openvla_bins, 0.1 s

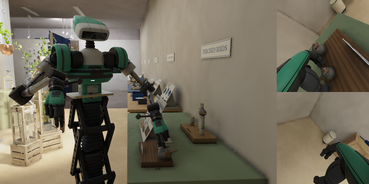R -338 129 882, -1 99 13, 29 13 -95, 57, tips 15 11 125, 24 83 126, 6 83 125, -10 40 66, -21 39 59. L 128 298 1146, 24 96 15, -6 -14 99, 54, tips 15 -12 124, 24 -81 125, 6 -81 125, -10 -40 66, -22 -39 59. Base. Camera 1309, 0 -99 -13

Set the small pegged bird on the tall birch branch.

128 128 128 128 128 128 153 128 128 128 128 128 128 128 128 128 128 128 128 128 128 128 128 129 128 128 128 128 143 128 128 128 128 128 128 128 128 128 128 128 128 128 128 128 128 128 128
